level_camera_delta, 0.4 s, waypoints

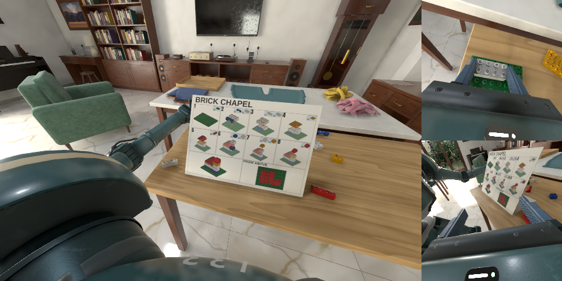R 380 221 92, -73 19 65, 66 -3 75, 110. L -64 410 728, 22 62 75, 96 -1 -27, 62. Base. Head 36 37. Camera 1200, 0 60 80, 100 0 0

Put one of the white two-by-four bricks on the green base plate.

R500501502500500500500 L500521500496500502489 B500500500
